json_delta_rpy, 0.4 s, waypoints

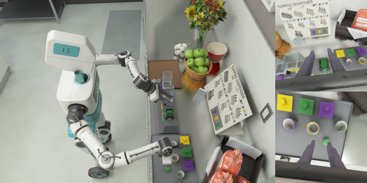R 573 -417 995, 13 1 -99, -1 -100 -1, 41. L 608 -119 1210, 71 0 -71, 0 -100 0, 45. Base. Camera 435 -870 2283, -2 61 -79, 100 -2 -4

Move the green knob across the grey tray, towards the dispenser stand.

{"right": {"position": {"x": 4.2, "y": -21.9, "z": -4.0}, "rotation": {"roll": -0.9, "pitch": 7.4, "yaw": 0.1}}, "left": {"position": {"x": -0.1, "y": 0.2, "z": 0.1}, "rotation": {"roll": 0.1, "pitch": 0.2, "yaw": -0.6}}}
